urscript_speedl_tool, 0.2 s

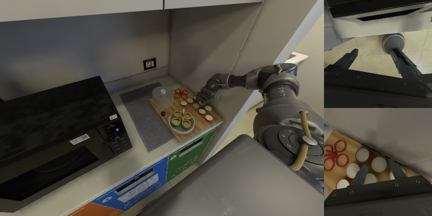R 311 596 656, 19 81 55, 95 0 -32, 62. L -439 270 -1, 0 100 0, 98 0 21, 110. Base. Head -32 46. Camera 1583, 0 72 69, 100 0 0

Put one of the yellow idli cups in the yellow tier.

speedl(in_tool([0.022, 0.007, 0.025, -0.03, -0.01, 0.07]), a=5) # right
rq_move(110) # right
speedl(in_tool([0.000, 0.000, 0.000, 0.00, 0.00, 0.00]), a=5) # left
rq_move(0) # left
set_base([0.000, 0.000, 0.00])
set_head([0.00, 0.00])
